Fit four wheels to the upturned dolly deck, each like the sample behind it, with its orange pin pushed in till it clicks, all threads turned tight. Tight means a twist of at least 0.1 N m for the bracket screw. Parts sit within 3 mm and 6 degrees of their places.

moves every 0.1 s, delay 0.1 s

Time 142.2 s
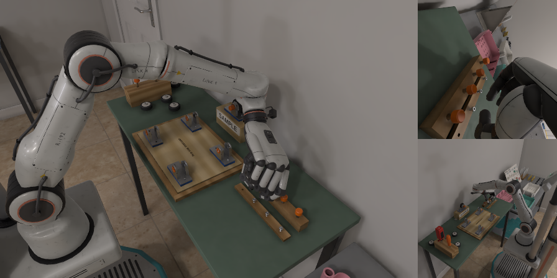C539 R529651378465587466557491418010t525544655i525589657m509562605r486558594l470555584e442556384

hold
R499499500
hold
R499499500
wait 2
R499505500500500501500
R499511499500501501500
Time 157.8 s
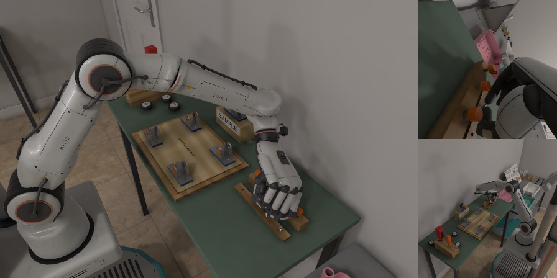C539 R535659366465587466556491418000t524551654i526579657m509562605r486557594l470555584e447559381

Rt500499500i500499500
Rt501501499i500498498r500500499
Rt501504498i500496497m500500496r500500496l500501497
Rt501506497i501495497l501500496
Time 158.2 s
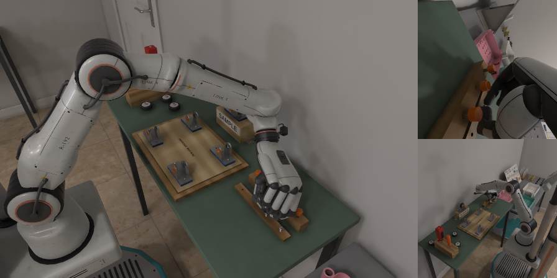C539 R535659366465587466556491418000t524551655i527576657m509562605r486557594l470555584e447559381

R500497499m500500495r500500496l501501496
R500495499t501505498i501496498m500500495r500500496l501501496
R499492500t500503499i500497499r500500496
R499491500m500500496r500501496l500500497
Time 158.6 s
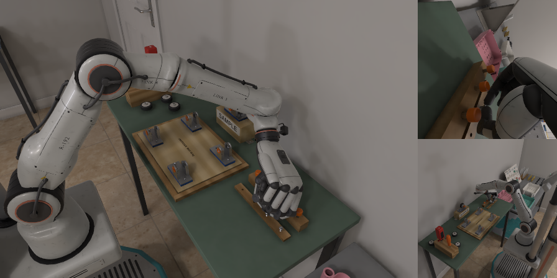C539 R535658366465587466556491418000t524552655i527576657m509562599r486557588l470557579e447559381

R499491500m500501497r499501497l499501498
R499492499r499502498
R499494499
hold
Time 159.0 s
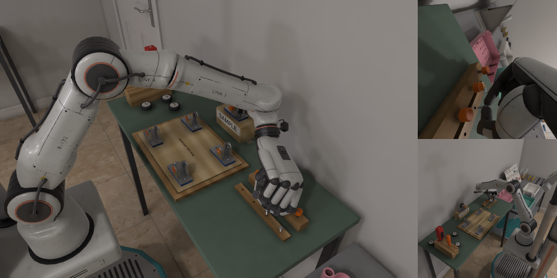C539 R535655366465587466556491418000t524551655i526576657m509563595r486558584l469558576e446558381

hold
hold
R500491500500499500500
R499481501501497501500
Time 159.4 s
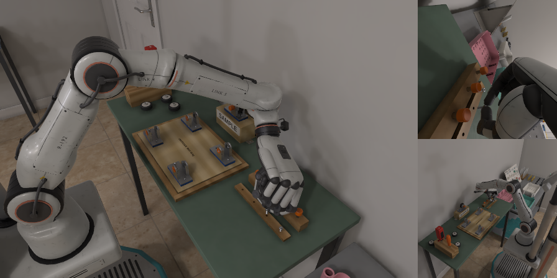C539 R535654366465587466557491418000t524551655i526576657m509563595r486558584l469558576e446558381

R496472506503493501500
R493469513504489502500
R489473524505484502500t500504498l501500500
R484483534507482503500i501496498m500500499r500501499l501500499
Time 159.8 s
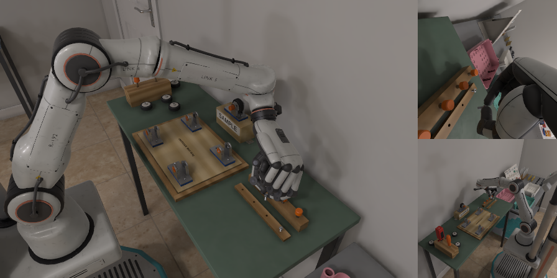C539 R534642370467588465567496426000t524552655i526576657m509563595r486558584l469558576e439553379

R482492538507480503500t501505498m500500497r500502498l501501498
R482498539508478504500t501506497i501495497m500500496r500501497l500501497
R481500539508478504500r500501497
R482500538509478504500t501507497i501494497m500501498r499501497
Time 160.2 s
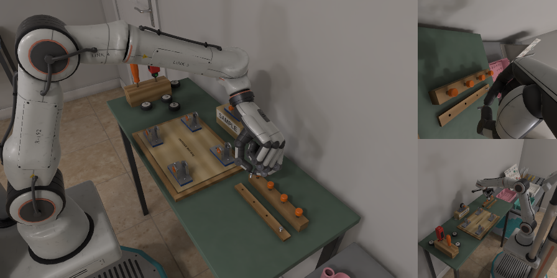C539 R526639387473589464587507452000t524552655i526576657m509563591r486560582l469559574e426546378

R482499538509477504500l500500499
R483498537510477504500
R483497537510478504500
R483495536509478504500
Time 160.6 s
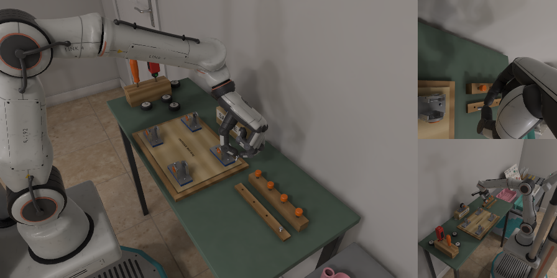C539 R518639404480592466598517486000t524552655i526576657m509564590r485560580l468559573e415543375

R483493537509478504500
R482493538510478504500
R482495538509479504500
R483500537508481504500
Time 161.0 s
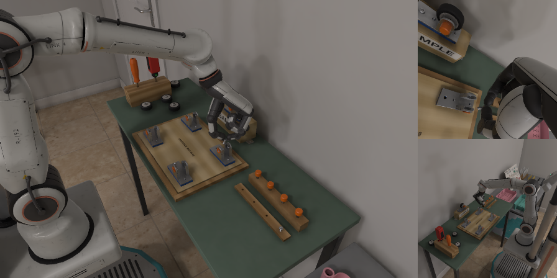C539 R510637421485594471595522522000t524552655i526576657m509564590r485560580l468559572e408541372

R487512529508484503500
R491522520507487503500
R495524509505492502500
R498521503504496501500
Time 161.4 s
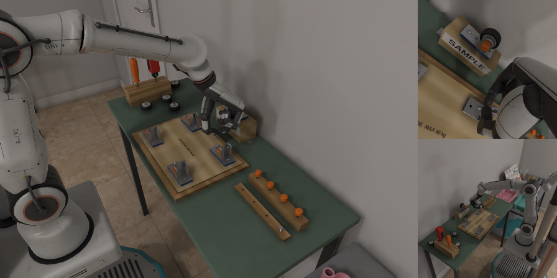C539 R505643433487596475586524545000t524552655i526576657m509564590r485560580l468559572e407541372

R500512499503498501500
R500504499
hold
Rt501506497i501495497m500500499
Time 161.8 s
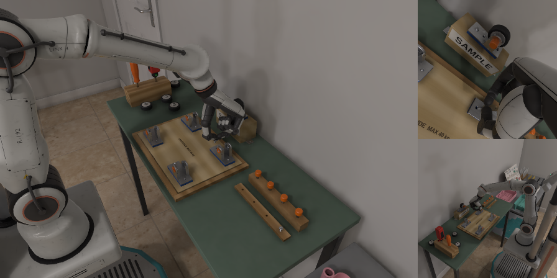C539 R505647433487596477584523549000t524552655i526576657m509564590r485560580l468559572e409541373

R499500499t500503498i500497498m500499500r500501500
R500504499m500499502r500500502l501499502
R500507499m500499504r500499503l502499503
R500507499r500499503
R501505499
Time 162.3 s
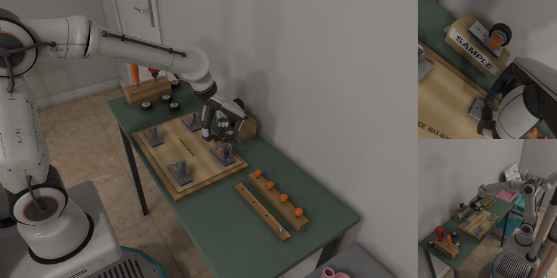C539 R505649433486596477584523548000t524552654i526576657m509563591r485560582l469558574e409541373

R501504498m500500502r500500501l501500501
R501504498
R501504498
R502504498
